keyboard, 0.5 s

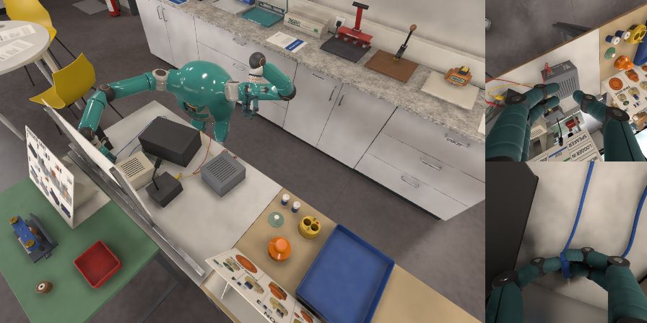R -695 1073 764, 2 100 4, 98 -1 -21, 6, tips 0 -15 129, 12 5 131, -12 11 130. L 53 775 840, -11 88 -46, 45 -37 -81, 19, tips 0 19 145, 12 -18 146, -12 -17 146. Base. Camera 1931, 2 81 59, 100 -3 0

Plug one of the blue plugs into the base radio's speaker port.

R> d15 r42 w10 x6
